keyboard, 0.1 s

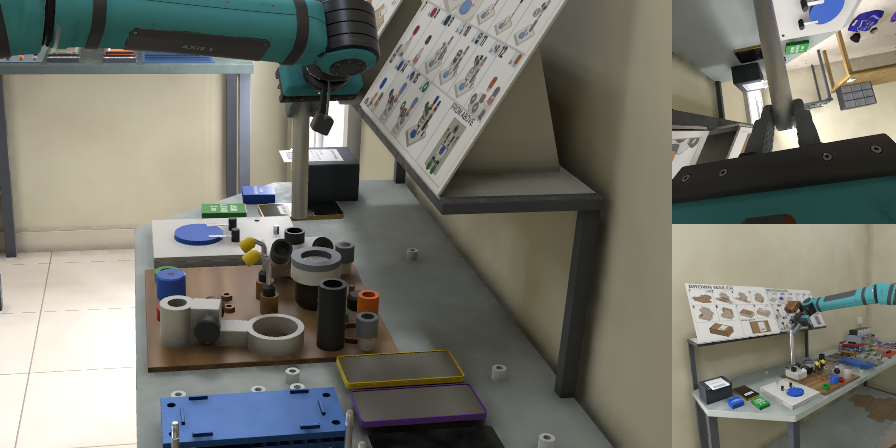R -37 367 1461, -25 61 75, -95 -1 -31, 24. Camera 637, 1 35 94, 100 -4 0

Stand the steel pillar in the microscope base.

> a2 f1 w5 x10
